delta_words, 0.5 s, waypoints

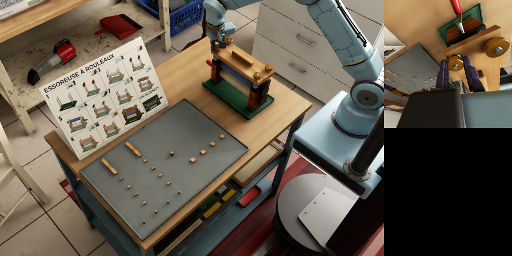R 89 960 1170, 0 100 0, 89 0 45, 26. Base. Camera 1168, 0 78 62, 100 0 0

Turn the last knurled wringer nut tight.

R right 4 away 13 tipnear 1 cw 66 close 26 B500500500
